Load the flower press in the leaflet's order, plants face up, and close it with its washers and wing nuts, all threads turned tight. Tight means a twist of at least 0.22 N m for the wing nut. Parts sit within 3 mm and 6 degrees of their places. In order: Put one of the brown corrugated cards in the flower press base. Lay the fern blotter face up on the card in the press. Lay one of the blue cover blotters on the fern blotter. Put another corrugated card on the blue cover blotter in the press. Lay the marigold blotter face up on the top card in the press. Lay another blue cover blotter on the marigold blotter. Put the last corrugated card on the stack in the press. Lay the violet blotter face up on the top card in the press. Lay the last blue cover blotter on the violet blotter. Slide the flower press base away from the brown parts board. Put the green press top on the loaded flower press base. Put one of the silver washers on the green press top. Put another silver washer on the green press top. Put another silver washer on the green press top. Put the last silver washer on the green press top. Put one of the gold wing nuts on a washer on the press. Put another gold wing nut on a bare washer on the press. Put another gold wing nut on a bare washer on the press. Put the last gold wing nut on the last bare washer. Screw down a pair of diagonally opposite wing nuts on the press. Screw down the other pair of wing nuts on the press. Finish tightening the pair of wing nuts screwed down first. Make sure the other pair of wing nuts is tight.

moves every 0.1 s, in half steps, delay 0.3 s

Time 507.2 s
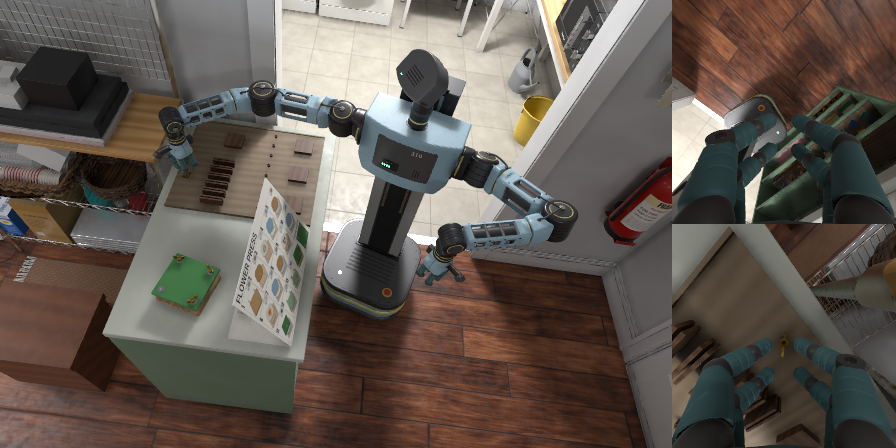C555 R390817519500600500431500572020t519481631i519518631m481518631r481482631e460757549 L600803414500600500421501439015t518515631i519484631m481485631r481516631e675742430

R504524501
R502512501
R502504501t500504500i500496500m500496500r500505500
hold
Rt500504500i500495500m500496500r500505500
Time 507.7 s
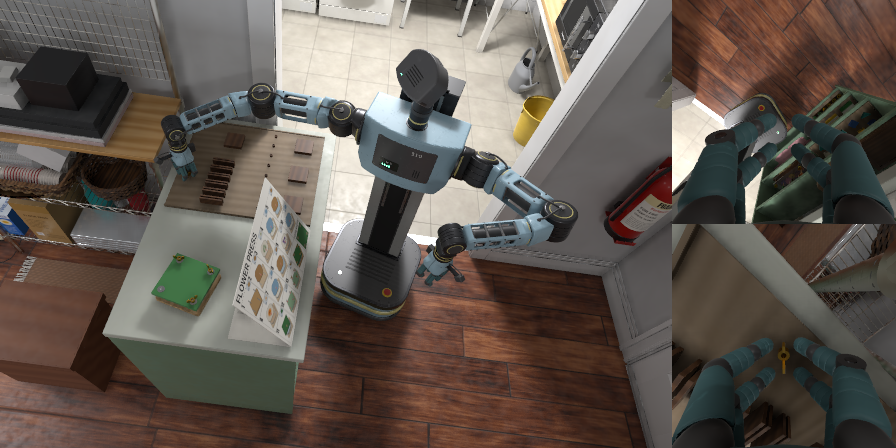C555 R389825519500600500439500579020t519481631i519518631m481518631r481482631e460759547 L600803414500600500421501439015t518515631i519484631m481485631r481516631e675742430

Rt500504500i500495500m500496500r500505500
Rt500504500i500496500m500496500r500505500
Rt500504500i500495500m500496500r500505500
Rt500504500i500495500m500496500r500505500
Rt500504500i500495500m500496500r500505500
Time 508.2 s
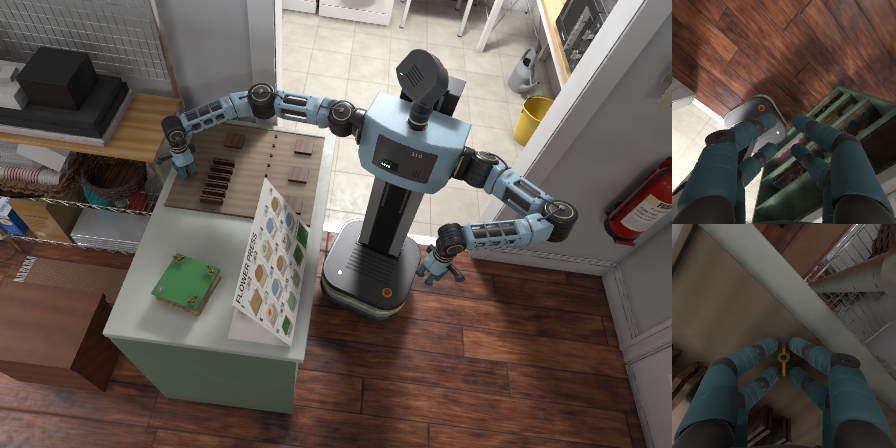C555 R389826519500600500439500579009t519487631i519512631m481514631r481488631e460759547 L600803414500600500421501439015t518515631i519484631m481485631r481516631e675742430

Rt500504500i500495500m500496500r500504500
Rt500501500i500499500m500499500r500502500
Rt500504498i500493496m500493497r500507496
Rt500508496i500487493m500487494r500513493
Rt500510495i500484491m500484492r500516491
Ri500485492
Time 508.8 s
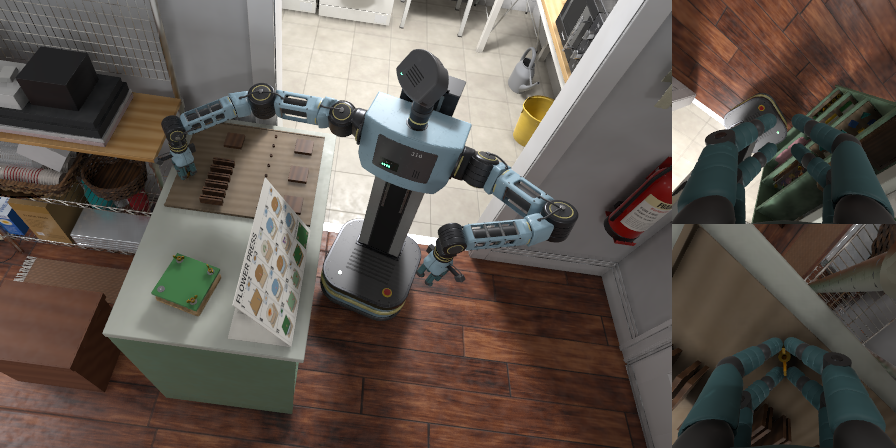C555 R389826519500600500439500579001t519491631i519508632m481510631r481493632e460759547 L600803414500600500421501439015t518515631i519484631m481485631r481516631e675742430

Rt500507497i500488494m500488494r500512494
R504492501t500505497i500490495m500490495r500509495
R504484501
R502466501
R504446495i500491496m500491496
R513426477500496500500
R523416451500490500500
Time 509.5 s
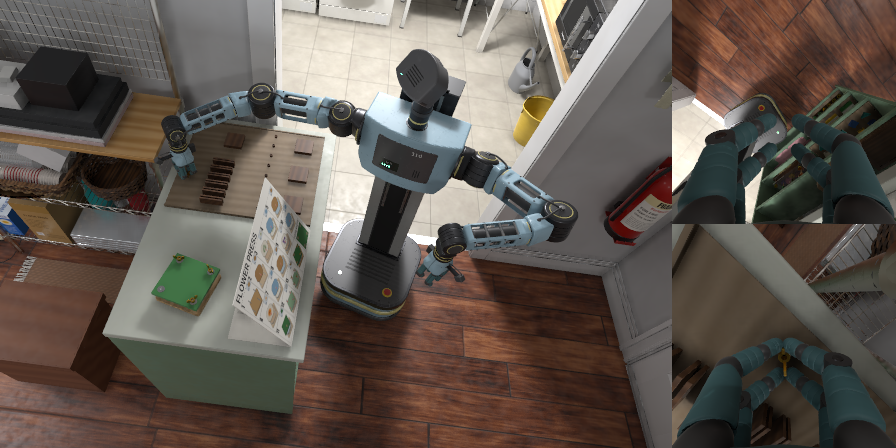C555 R389825519500600500439500579000t519492630i519506630m481508630r481494630e460758548 L600803414500600500421501439015t518515631i519484631m481485631r481516631e675742430

R537414420500484500500t500507497i500489495m500489495r500511495
R546420394500480500500t500508497i500488494m500487494r500513494e493490472
R552440379500478500500t500509496i500486493m500486493r500514493e491492460
R552462379500478500500e490494453 Le498494499
R544482399500480500500r500514493e490500458
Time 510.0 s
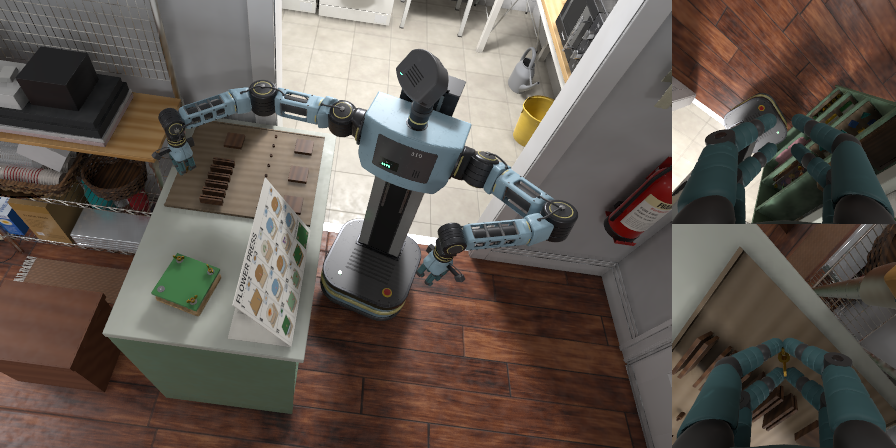C555 R392812513500600500435500576000t519492630i519506630m481508630r481494630e460756548 L600803414500600500421501439015t518515631i519484631m481485631r481516631e675742430

R534490427500486500500t500506498i500491496m500491496r500509496e494502466
R521494456e495502479 L503498503
Re497500486
R507498494498498499500
hold
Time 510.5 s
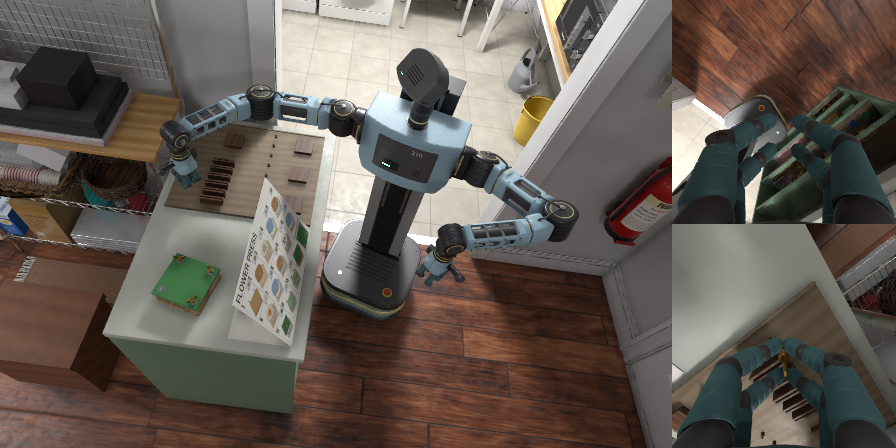C555 R400805491499600500426499567000t519492630i519506630m481508630r481494630e459756542 L600803414500600500421501439015t518515631i519484631m481485631r481516631e674742430

hold
hold
hold
R502490501 L502492501
R502478501e500480496 L502480501e499486497
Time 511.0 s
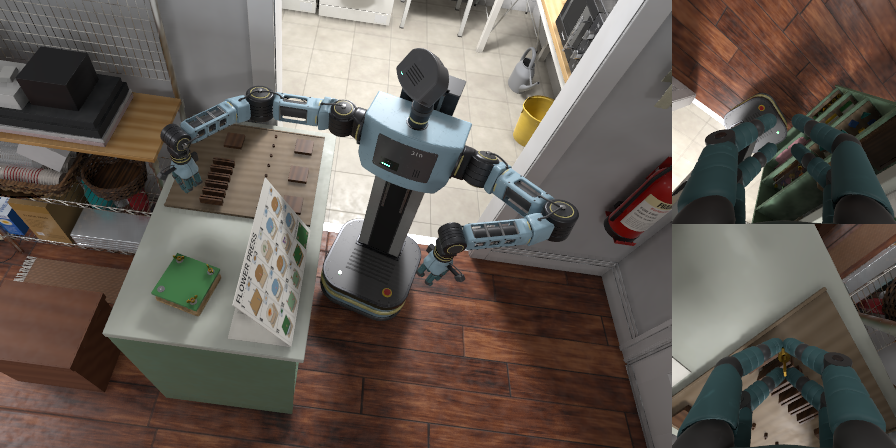C555 R402805489500600500424500565000t519492630i519506630m481508630r481494630e458756540 L600803414500600500421501439015t518515631i519484631m481485631r481516631e675742430

R502462501e500462496 L502464501e499470497
R504448501e500446496 L504450501e499452497
R504434501e500438496 L504438501e500440500
R504426501e500436494 L504428501e500436500
R504426501e500436494 L502426501e498436499
R502430501e500438494 L502432501e498438499
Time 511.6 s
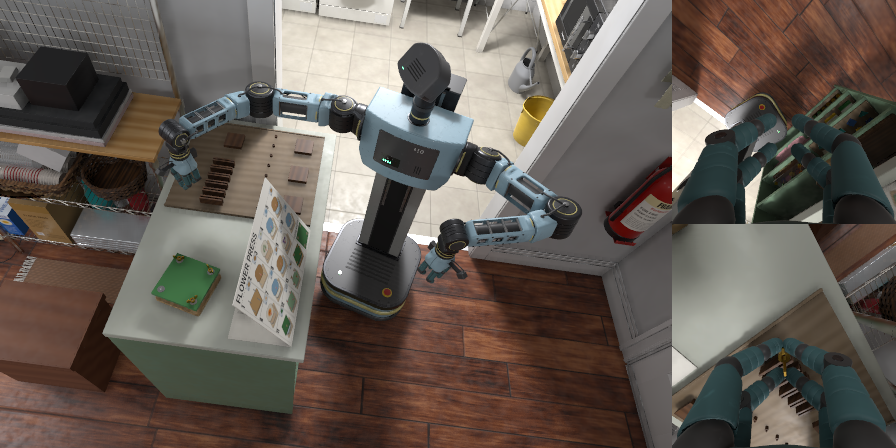C555 R401799489500600500424500565000t519492630i519506630m481508630r481494630e458751540 L600797414500600500421501439015t518515631i519484631m481485631r481516631e675738430

R502436501e500440496 L502438501e498440499
R502442501e500444496 L502444501e498442499
R504444501e500446496 L504446501e498446499
R504444501e500448496 L504446501e498446499
R504446501e500448496 L504448501e498448499
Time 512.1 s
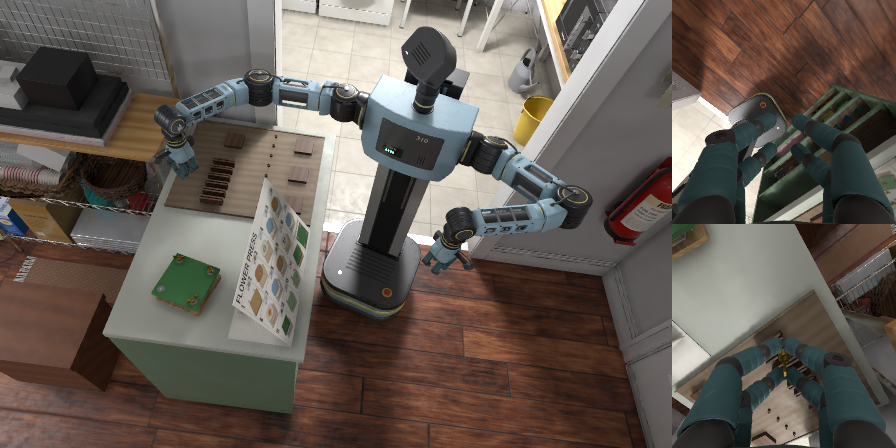C555 R401787489500600500424500565000t519492630i519506630m481508630r481494630e458739540 L600785414500600500421501439015t518515631i519484631m481485631r481516631e675726430

R504448501e500448496 L504450501e498448499
R504448501e500448496 L502450501e498450499
R504452501e500454496 L501454503e499454497
R504454501e500452496 L501456503e499452497
R504460501e500452496 L504462501e499452497
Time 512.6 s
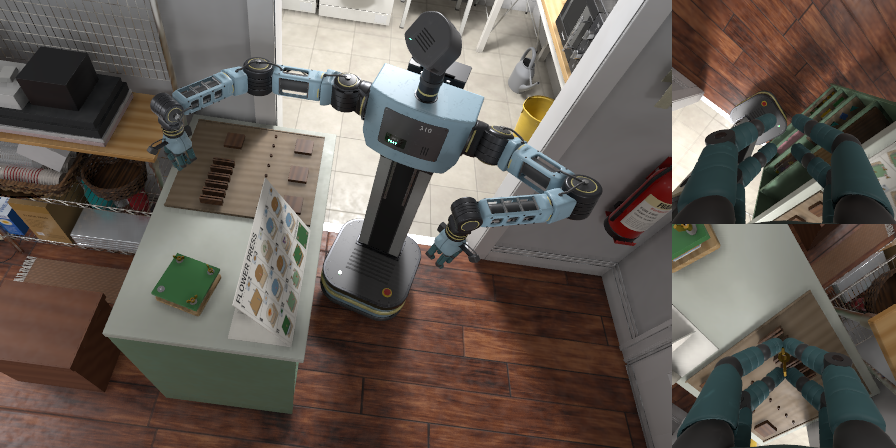C555 R402775489500600500424500565000t519492630i519506630m481508630r481494630e458728540 L600774414500600500421501439015t518515631i519484631m481485631r481516631e675715431

R502472501500500500500e500464496 L504472501
hold
hold
hold
hold
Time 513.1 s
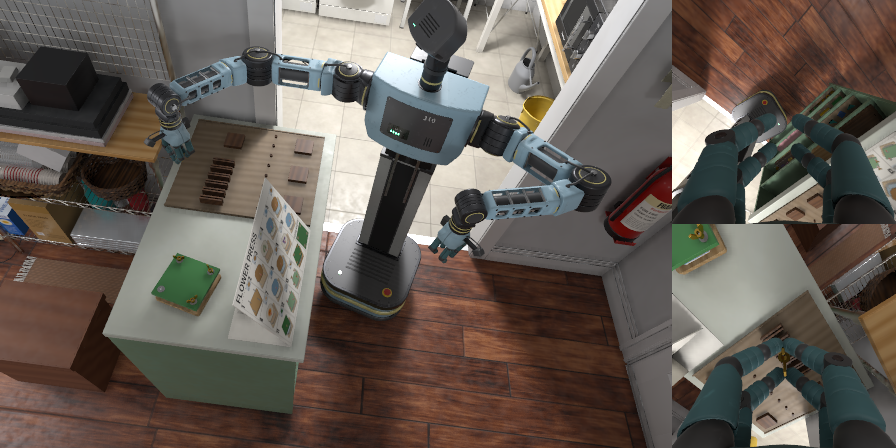C555 R402768489500600500424500565000t519492630i519506630m481508630r481494630e458719540 L600766414500600500421501439015t518515631i519484631m481485631r481516631e675706430

hold
B505502499
B512504498
B520507497
B527510496
R502498494 B534513495
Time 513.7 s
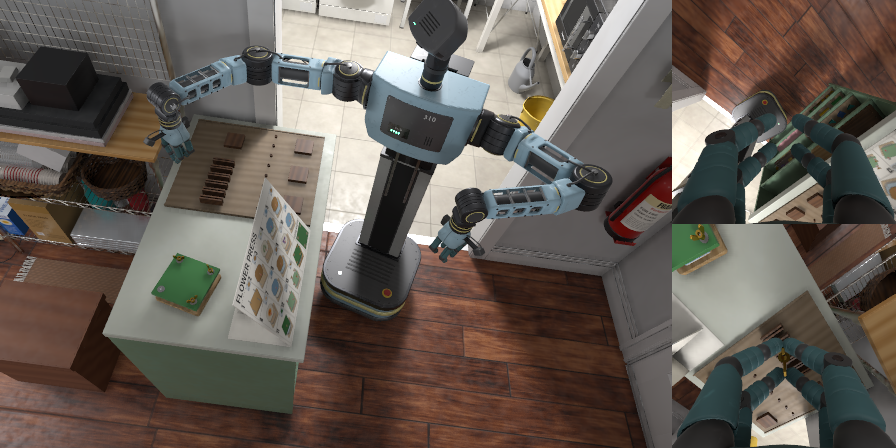C555 R401767489500600500424500565000t519492630i519506630m481508630r481494630e458718539 L600766414500600500421500439015t518515631i519484631m481485631r481516631e675705429

B540515494
B546516493
L502500501 B551518492
B554519491
B556520491
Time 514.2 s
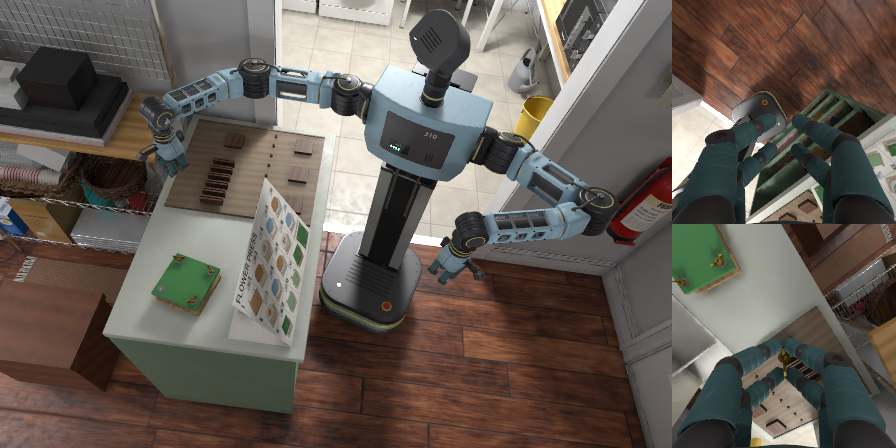C555 R400767472500600500426500567000t519492630i519506630m481508630r481494630e458718525 L597766394500600500419501441015t518515631i519484631m481485631r481516631e672705411

B557520491
B557521491
B556520491
B555520491
B551518492
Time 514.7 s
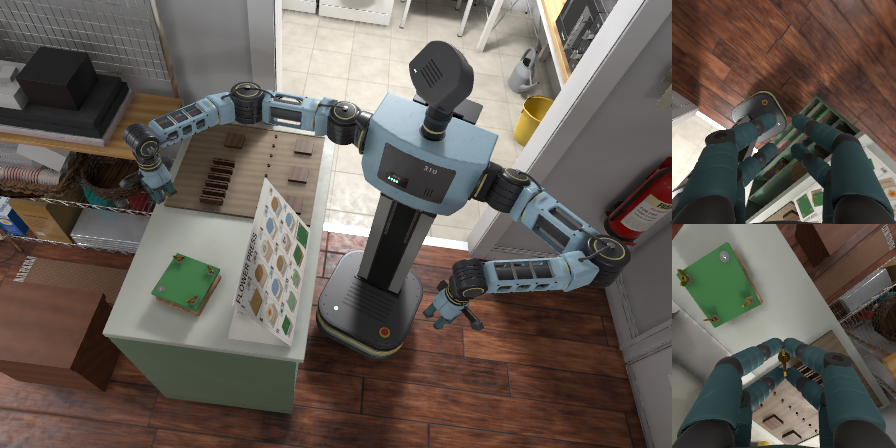C555 R396767447500600500428500569000t519492630i519506630m481508630r481494630e456718498 L590766362500600500418501443015t518515631i519484631m481485631r481516631e667705378

B547517493
B542515494
B536513494
B528510495
B521508496
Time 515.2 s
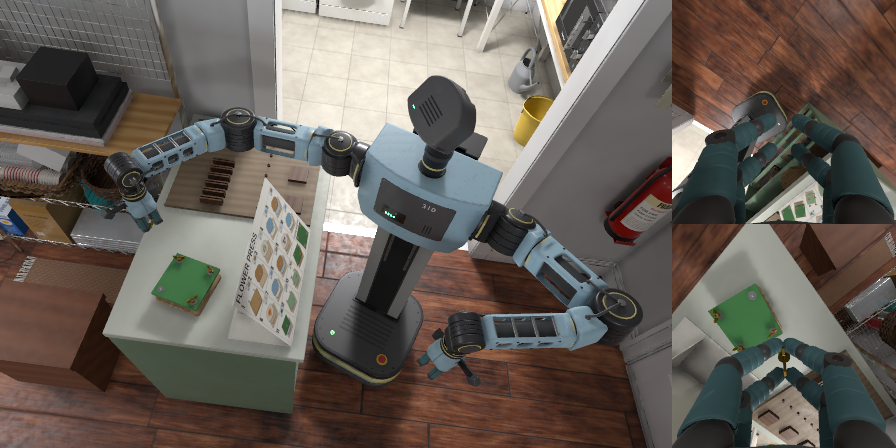C555 R392767423500600500430500571000t519492630i519506630m481508630r481494630e454718472 L584766332500600501416501446015t518515631i519484631m481485631r481516631e660705345

B514505498
hold
hold
hold
R503498503
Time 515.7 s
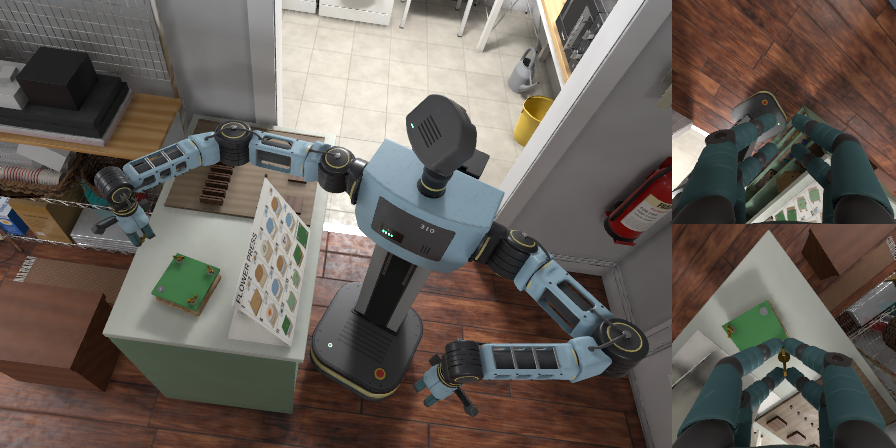C555 R390767413500600500431500572000t519492630i519506630m481508630r481494630e452718460 L581766320500600501415501447015t518515631i519484631m481485631r481516631e657705329

hold
hold
hold
hold
hold
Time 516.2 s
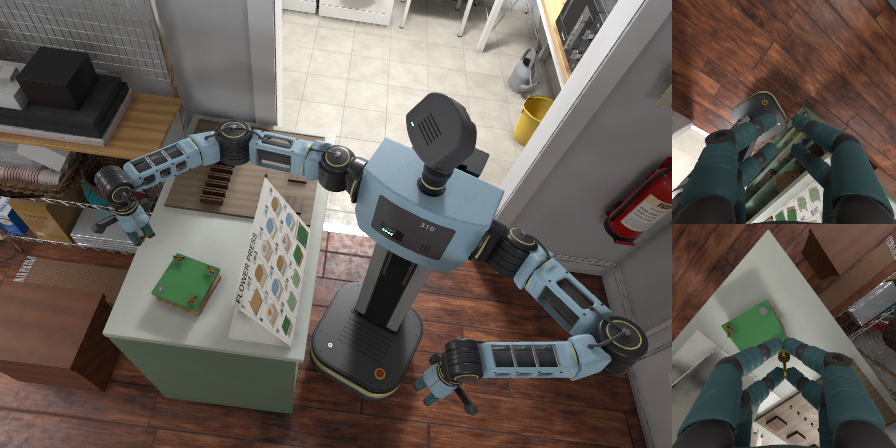C555 R390767414500600500431500573000t519492630i519506630m481508630r481494630e452718459 L581766320500600500415501447015t518515631i519484631m481485631r481516631e657705329

R505516495
R507538488
R514578473
R518612463
R520636456t500507497i500489495m500489495r500511495
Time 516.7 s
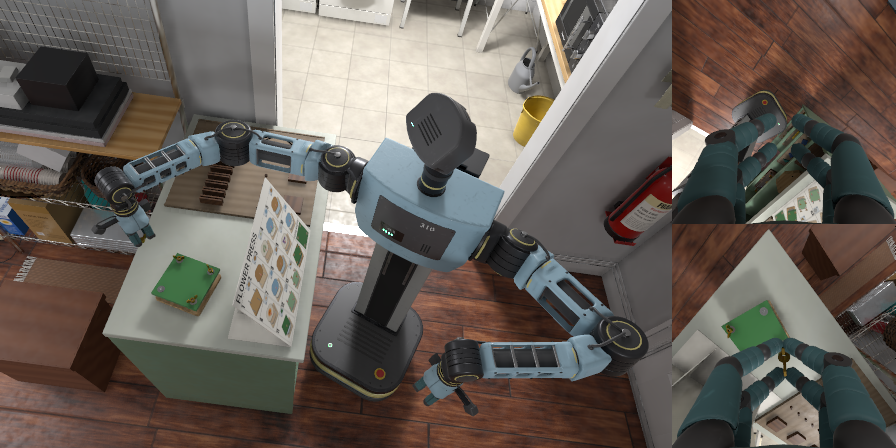C555 R391769413500600500431500573000t519492630i519506630m481508630r481494630e452718459 L581766320500600500415501447015t518515631i519484631m481485631r481516631e657705329

R521642454t500508496i500487494m500487494r500512494
R522638456500498500500t500509496i500486493m500486493r500514493
R521624460
R517596469
R512568478
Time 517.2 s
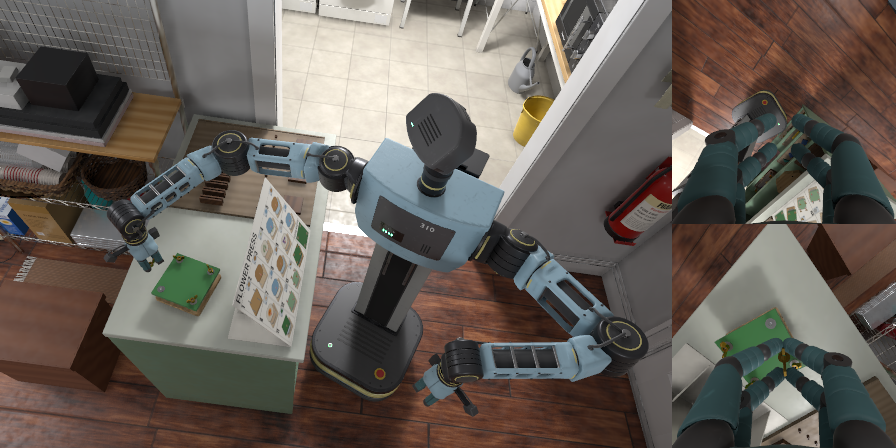C555 R393789406500600500431500572000t519492630i519506630m481508630r481494630e451723455 L581766320500600500415501447015t518515631i519484631m481485631r481516631e657705329

R509538490
R505518495
Rt500507497i501488494m501488495r501511495
Rt500506498i501490495m501491496r501509496
hold
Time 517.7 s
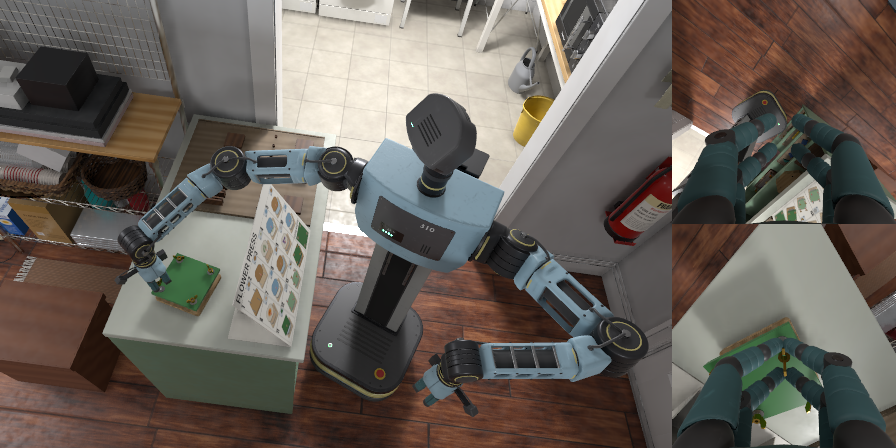C555 R395808400501600501430500572000t519492630i519506630m481508630r481494630e451729447 L581766320500600500415501447015t518515631i519484631m481485631r481516631e657705329

hold
R504500501499500502500
R504502501
R504506501
R502510501
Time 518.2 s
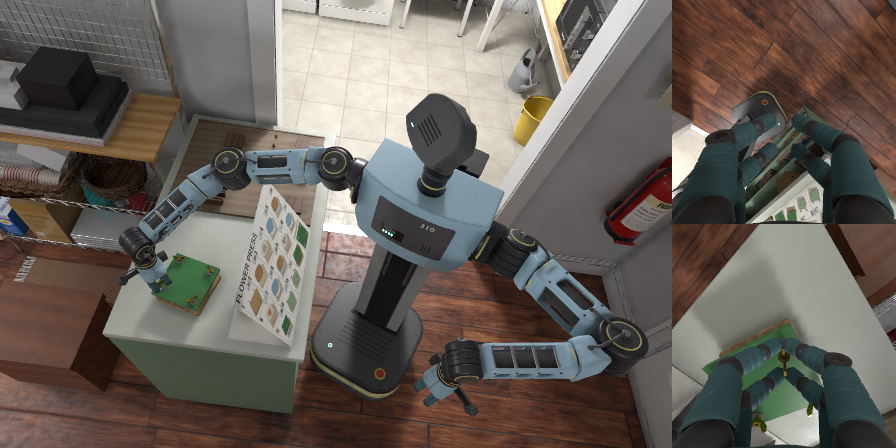C555 R395809400500600500430500572000t519492630i519506630m481508630r481494631e451730447 L581766320500600500415501447015t518515631i519484631m481485631r481516631e657705329

R502512501
R502512501
R504512501
R504512501
hold
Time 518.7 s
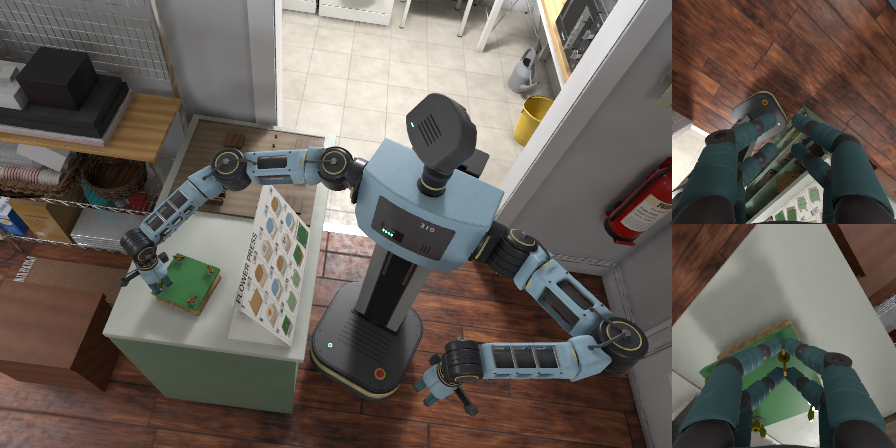C555 R396811400500600500430500572000t519492630i519506630m481508630r481494631e451730447 L581766320500600500415501447015t518515631i519484631m481485631r481516631e657705329

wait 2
R504500501
hold
Rt499507497i501490495m501490495r501510496
Rt499508496i501488494m501488494r501511495
R504500501500512500500t500510496i501486493m501486493r501514494
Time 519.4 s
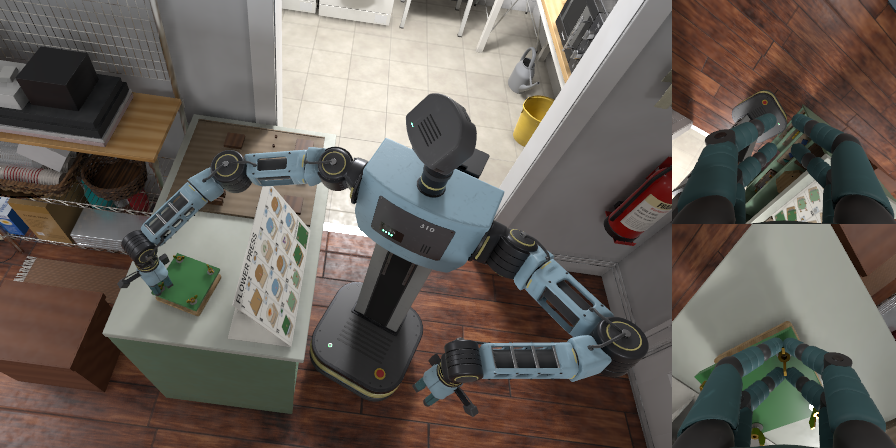C555 R396813400500600500430500572000t519492630i519506630m481508630r481494631e451731446 L581766320500600500415501447015t518515631i519484631m481485631r481516631e657705329

R504500501500532500500m501486493r501513493
R504500501500562500500t500509496i501486493m501486493
R502500501500594500500i501485493m501486493r501513494
R502500501500618500500
R502500501499632502500
R502500501499636502500
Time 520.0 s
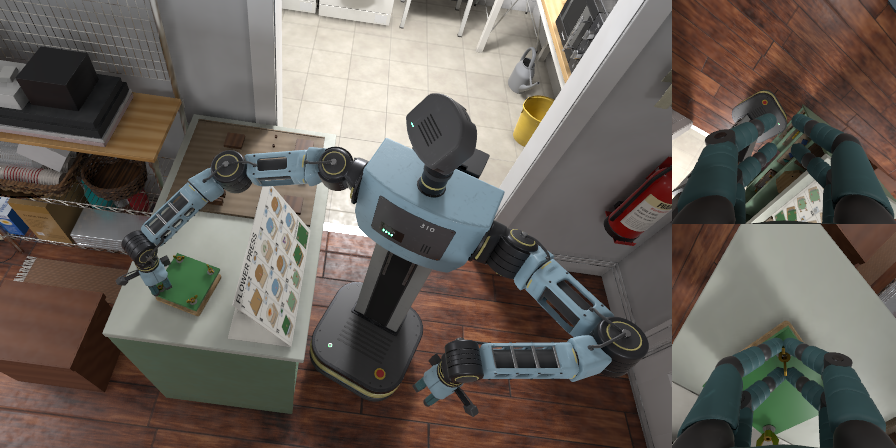C555 R396813399500600500446500584000t519492630i519506630m481508630r481495630e451731446 L581766320500600500415501447015t518515631i519484631m481485631r481516631e657705329

R502500501500640500500
R502500501500640500500e499496489
R502500501500640500500
R502500501500630500500
R501500502500612500500
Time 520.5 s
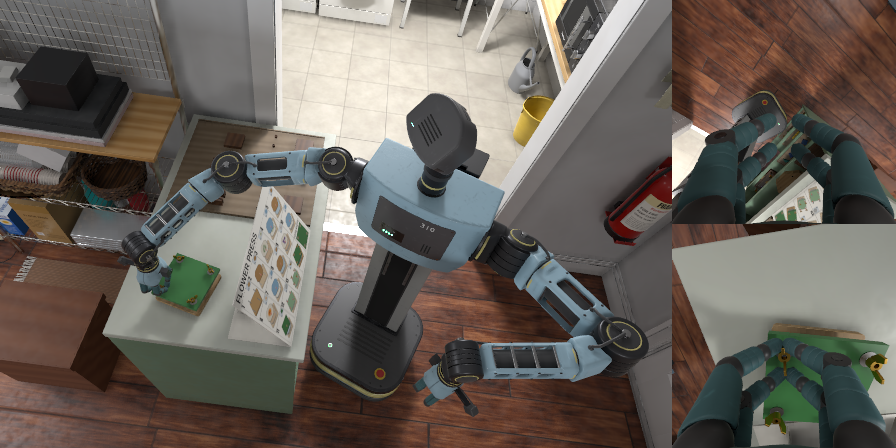C555 R396813399500600500531500595000t518492630i519506630m481508630r481495631e452732445 L581766320500600500415501447015t518515631i519484631m481485631r481516631e657705329

R501500502500580500500
R501500502500540500500
R501500502500512500500t500505498i500493497m500493497r500507497
Rt501500500i500501500m500499500r500500499
Rt500498500i500502500m500502500r500498500
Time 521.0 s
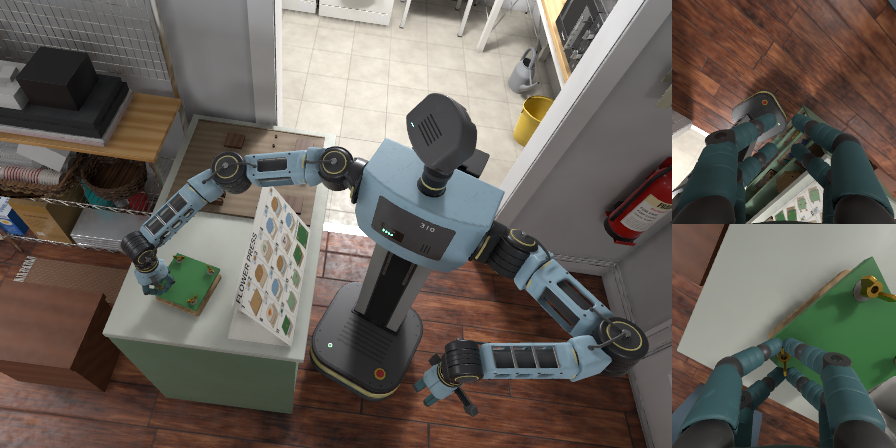C555 R395813399500600500588500548000t518492630i519506630m481508630r481495631e451731444 L581766320500600500415501447015t518515631i519484631m481485631r481516631e657705329

R502500501500498500500t500496500i500504500m500504500r500496500
R502496501t500492500i500510500m500509500r500489500
R502486501t500492500m500509500r500489500
R504466501t500495500m500505500r500492500
R503442503t500499500r500497500
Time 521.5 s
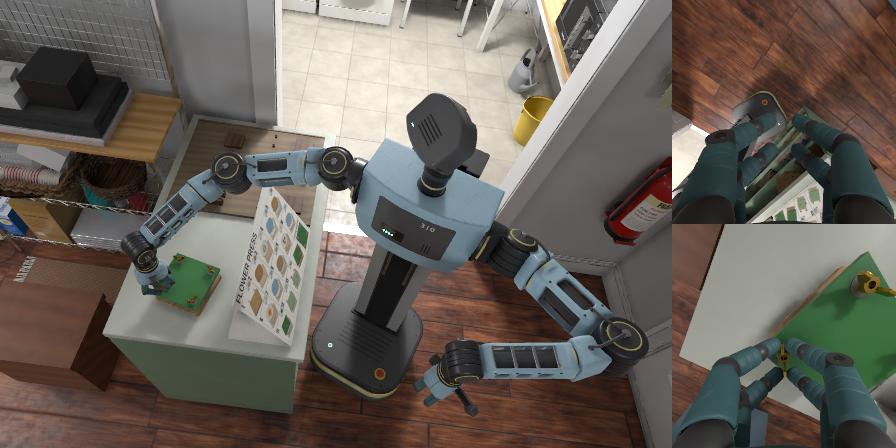C555 R395813399500600501589500546005t519488631i519509631m481511630r481492631e451731444 L581766320500600500415501447015t518515631i519484631m481485631r481516631e657705329

R503436503
hold
hold
R502490501
hold
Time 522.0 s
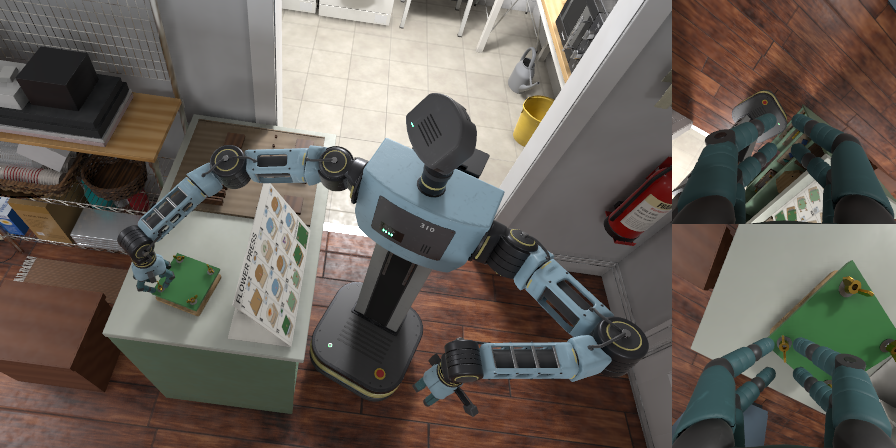C555 R395805399500600500588500547019t519483631i519517631m481518631r481483631e451728447 L581766320500600500415501447015t518515631i519484631m481485631r481516631e657705329

hold
hold
R504492501 L504496501
R504480501e499482496 L504482501e498484499
R504462501e499464496 L502464501e498466499
R501444502e499450496 L502446501e498450499
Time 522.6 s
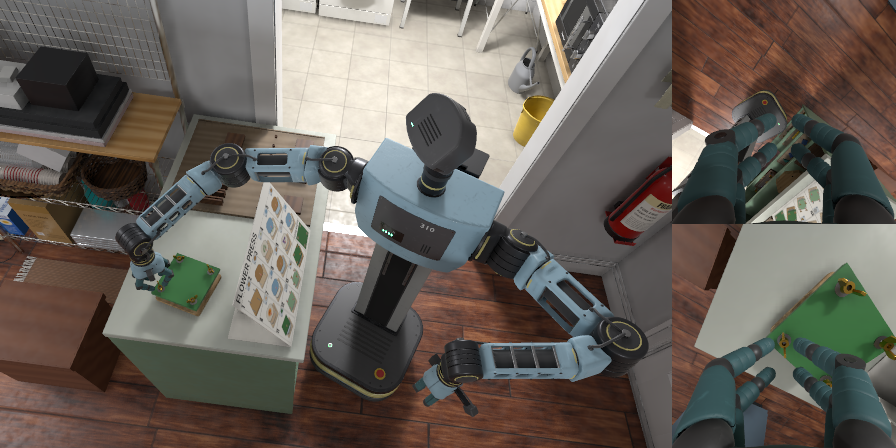C555 R395803399500600500588500547019t519483631i519517631m481518631r481483631e451727448 L581766320500600500415501447015t518515631i519484631m481485631r481516631e657705329

R503434503e501444498 L502436501e498442499
R502432501e501440498 L504434501e498440499
R504442501e500442494 L504442501e498442499
R502458501e500454492 L504460501e497452497
L502478501
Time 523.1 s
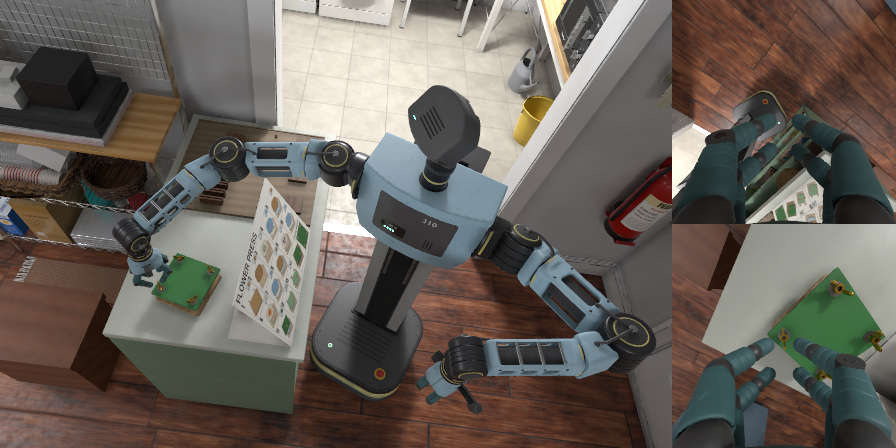C555 R395796399500600500588500547019t519483631i519517631m481518631r481483631e451721448 L581759320500600500415501447015t518515631i519484631m481485631r481516631e657698329

hold
R504496501
hold
L503498503
hold
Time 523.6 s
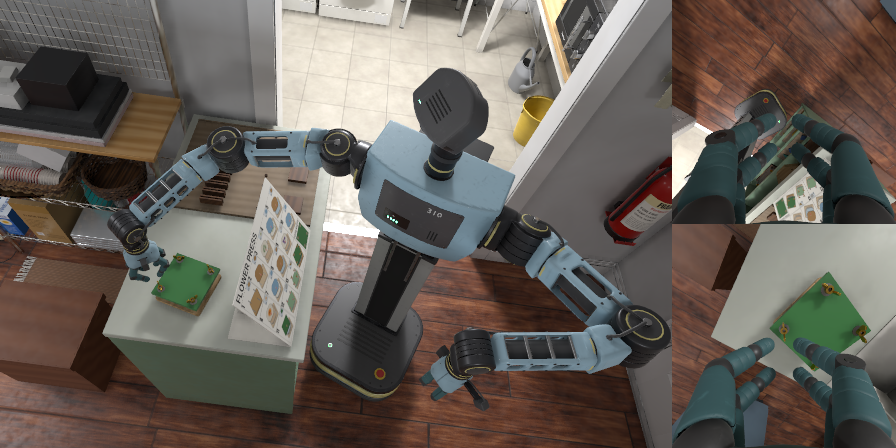C555 R395789399500600500588500547019t519483631i519517631m481518631r481483631e451712448 L581751320500600500415501447015t518515631i519484631m481485631r481516631e657690328

hold
R503476511500496500500t500501500i500498500m500498500r500503500
R505452520500490500500t500505499i500492498m500493498r500508498
R514418526500482500500t500501500i500497500m500498500r500503500
R531394525500474500500t500505499i500492498m500493498r500508498
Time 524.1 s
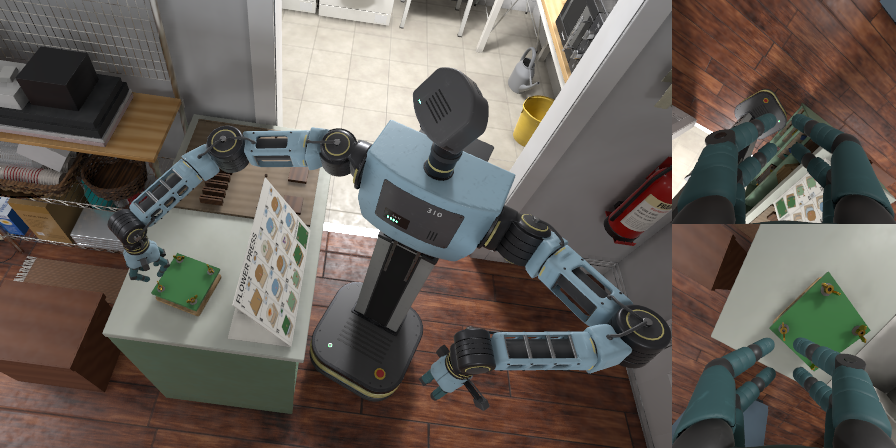C555 R395788399500600500588500547019t519483631i519517631m481518631r481483631e451712448 L581751320500600500415501447015t518515631i519484631m481485631r481516631e657690329

R560396493500470500500t500499501i500503501m500502501r500497501
R589410453500468500500i500503501
R615432417501466498500
R629444396501464498500
R636450385501464498500
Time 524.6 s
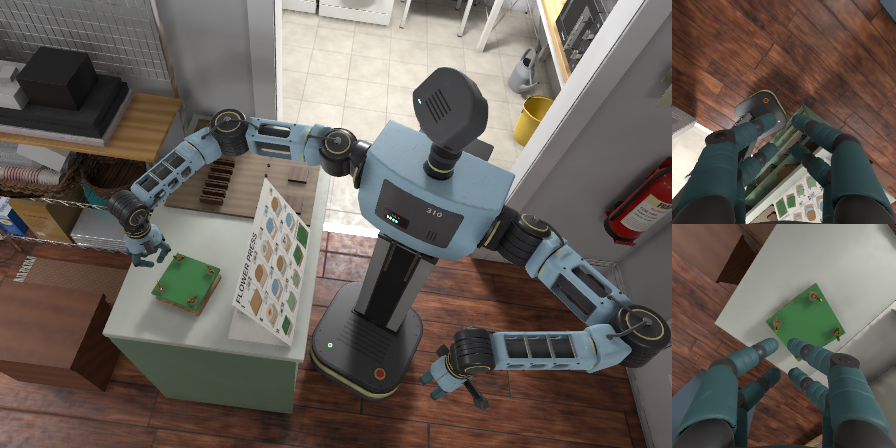C555 R399774402499600500582500557008t519487630i519511630m481512629r481489630e452707457 L581751320501600500415501447015t518515631i519484631m481485631r481516631e657690329

R639452382501464498500
R642452381501466498500e489494427
R642452381501466498500e492494413
R642452381501466498500
R641456382500464500500
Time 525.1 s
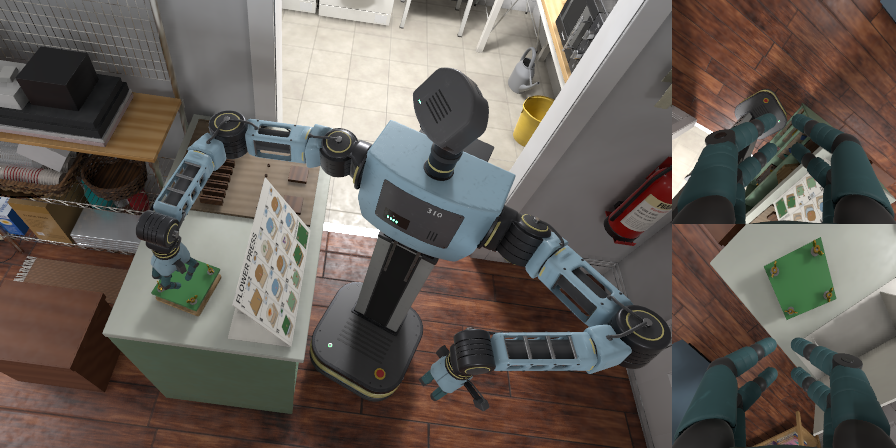C555 R422763383499600500567500575014t519485631i519515631m481516631r481485631e451706454 L581751320501600500415501447015t518515631i519484631m481485631r481516631e657690328

R638464386498466499500
R633478391498466499500
R624504401499468498500
R615532411499470498500
R607558419499470498500
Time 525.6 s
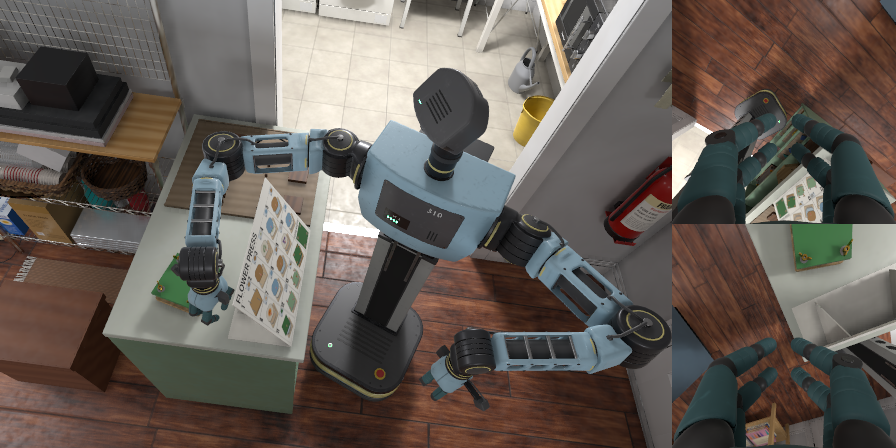C555 R449754359499600501547500588014t519485631i519515631m481516631r481485631e451705436 L581751320501600500415501447015t518515631i519484631m481485631r481516631e657690329

R603574426498472499500
R600582429498472499500
R600586429498472499500e550530414
R598588429498472499500
R597588431498472499500
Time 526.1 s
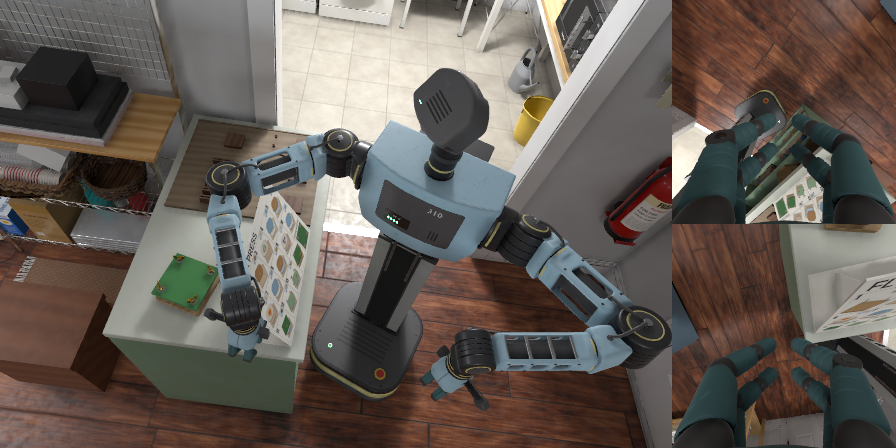C555 R474762339500600501526499597014t519485631i519515631m481516631r481485631e456708416 L581751320500600500415501447015t518515631i519484631m481485631r481516631e657690329

R597588431498472499500
R595588432496474501500
R587588438496476501500
R572582449496480501500
R548560467
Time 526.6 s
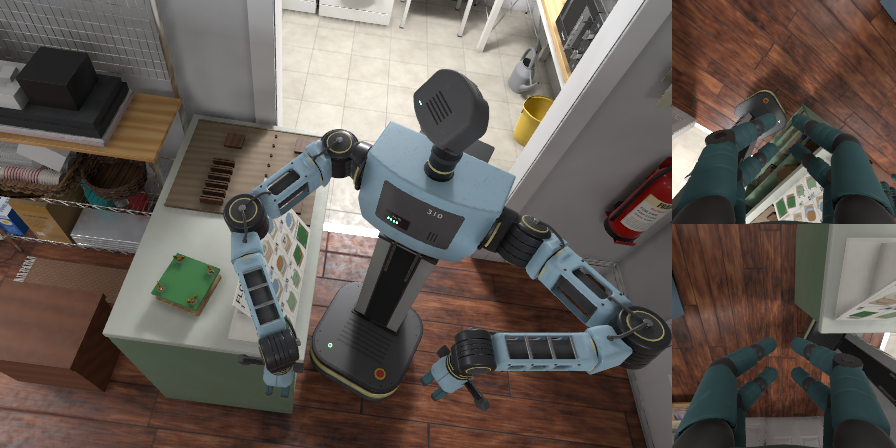C555 R493779325500600501507499600014t519485631i519515631m481516631r481485631e468715399 L581751320500600500415501447015t518515631i519484631m481485631r481516631e657690329

R525534484498492501500
hold
R499504502498498499500
hold
hold
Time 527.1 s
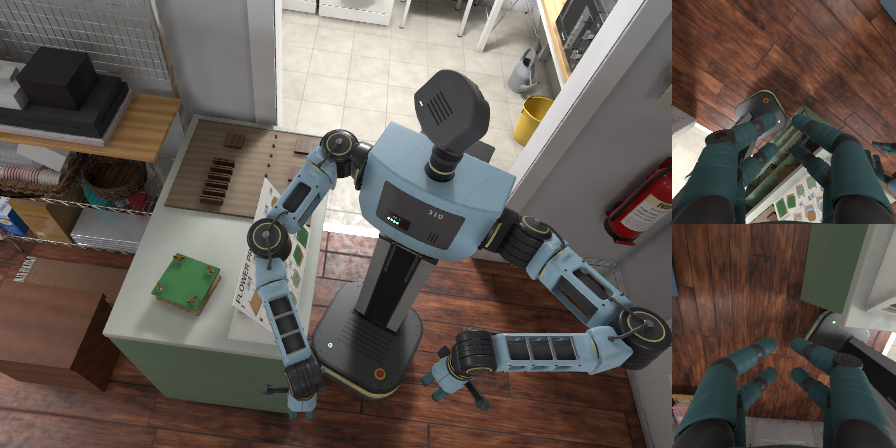C555 R505791316499600501496499600014t519485631i519515631m481516631r481485631e481721388 L581751320500600500415500447015t518515631i519484631m481485631r481516631e657690329

hold
B501501498
B503504494
B505507490
B506510486
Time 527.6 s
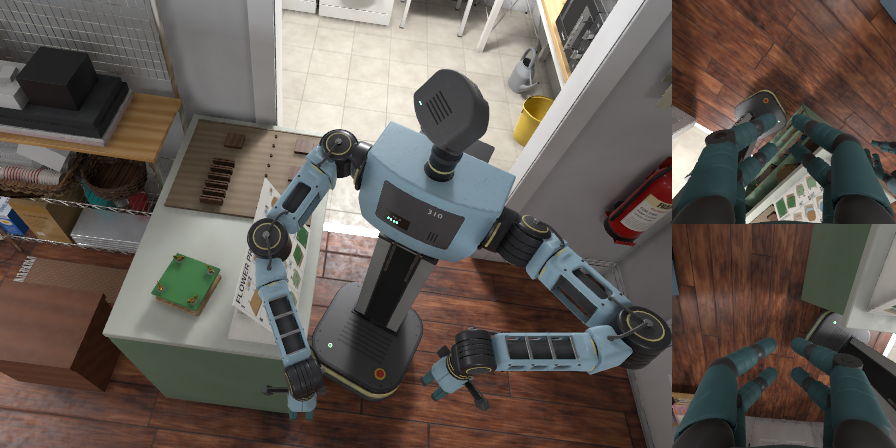C555 R504792316500600500496500600014t519485631i519515631m481516631r481485631e481721388 L581751320500600500415501447015t518515631i519484631m481485631r481516631e657690329

R502500500 B508513482
B511516478
B513519475
B514522471
B516524466
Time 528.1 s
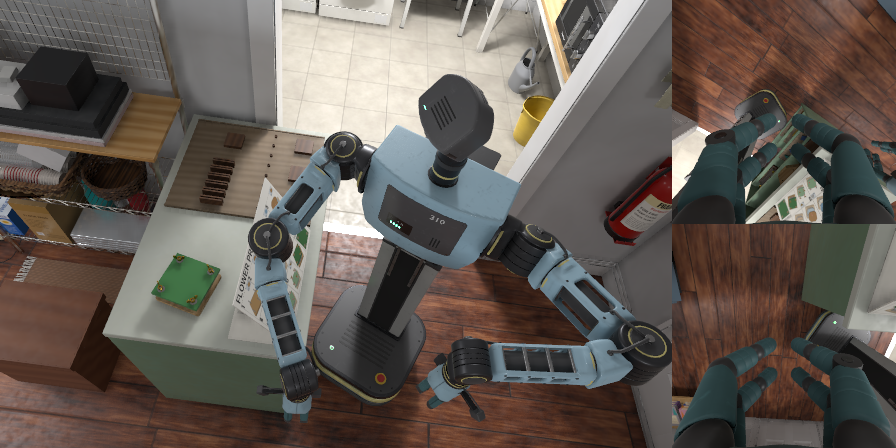C555 R501792315500600500501500600014t519485631i519515631m481516631r481485631e482721388 L578751315500600500413501452015t518515631i519484631m481485631r481516631e655690321

B519527462
B521530459
B522532456
B524534452
B526536448
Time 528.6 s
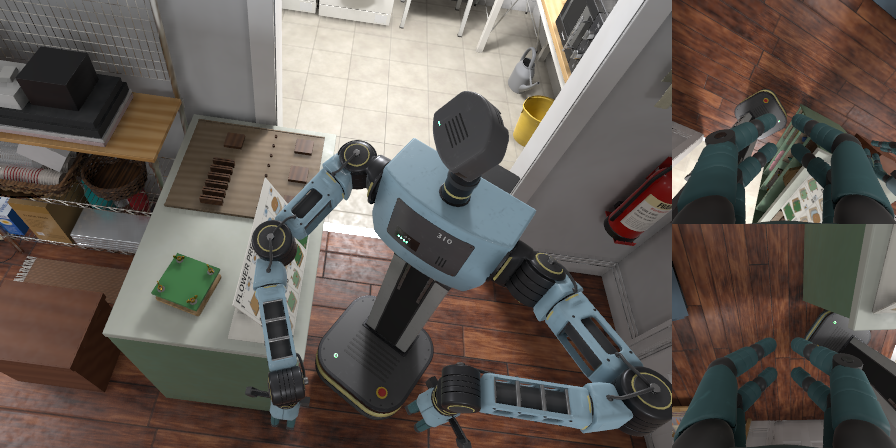C555 R495792312500600500513500599014t519485631i519515631m481516631r481485631e484721386 L571751302500600500407500463015t518515631i519484631m481485631r481516631e648690300

B528539445
B529541442
B531543439
B532545436
B534547434
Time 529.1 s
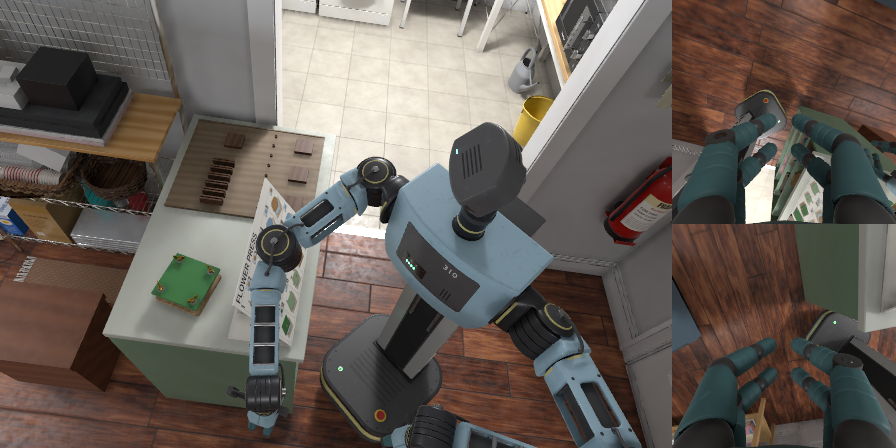C555 R483792308500600500532500595014t519485631i519515631m481516631r481485631e487721383 L556751284500600500402501481015t518515631i519484631m481485631r481516631e632690268

B535549431
B537550428
B538552426
B540553424
B541555422
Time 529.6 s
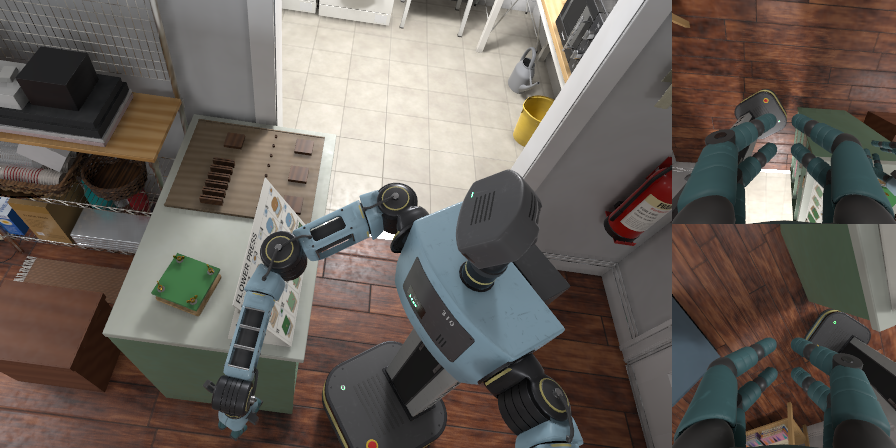C555 R468792307500600500555500584014t519485631i519515631m481516631r481485631e490721379 L532751265500600500400500506015t518515631i519484631m481485631r481516631e602690232

B542556420
B542557418
B543557417
B544558416
B545559415
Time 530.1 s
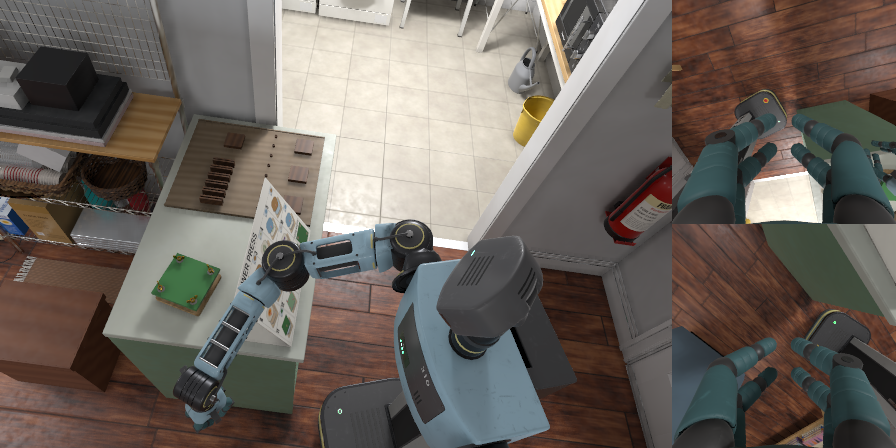C555 R449792310500600500577500564014t519485631i519515631m481516631r481485631e492721373 L499751251501600500406500535015t518515631i519484631m481485631r481516631e557690200

B545560413
B546561413
B546561413
B546561412
B546561412
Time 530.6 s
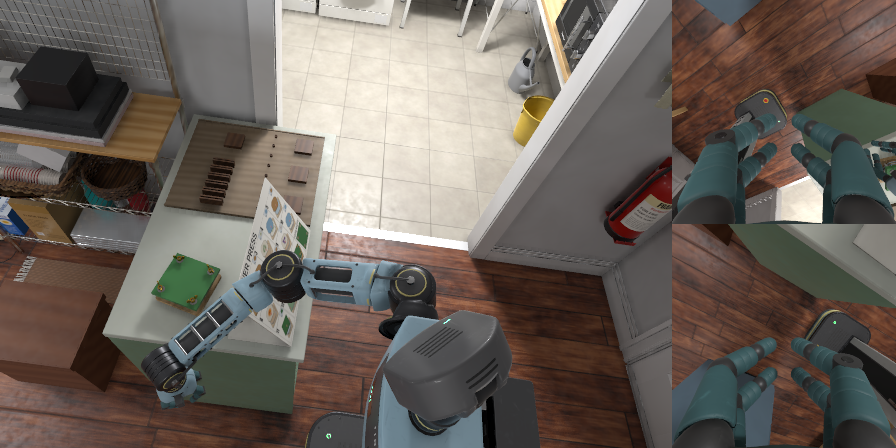C555 R432792320500600500593500537014t519485631i519515631m481516631r481485631e492721366 L460751249501600500422501563015t518515631i519484631m481485631r481516631e499690181

B546561412
B546560412
B546560412
B546560413
B545560414
